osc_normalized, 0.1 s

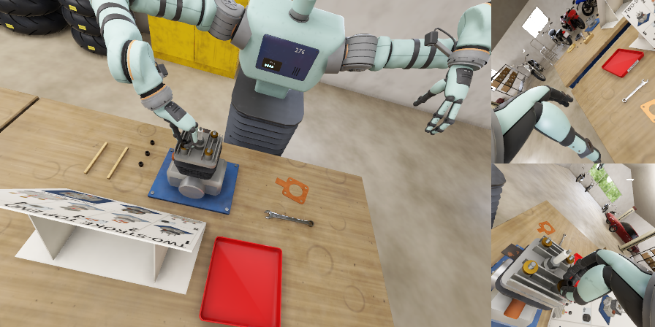R 514 -225 229, 1 1 -100, 26 97 2, 9, tips 13 26 104, 21 48 106, 6 49 106. L 391 329 397, 0 0 -100, -100 0 0, 81, tips 13 10 103, 18 -89 104, 3 -90 105. Base. Camera 868 -107 665, -60 8 -79, -14 97 20

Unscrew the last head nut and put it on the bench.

[0.002, -0.001, -0.004, 0.022, 0.001, 0.289, 0.82, 0.000, 0.011, -0.002, -0.002, 0.010, -0.001, 0.000, -0.012, -0.002, 0.000, 0.000, 0.000, 0.000, 0.000, 0.000, -1.00, 0.000, 0.000, 0.000, 0.000, 0.000, 0.000, 0.000, 0.000, 0.000, 0.000, 0.000, 0.000]
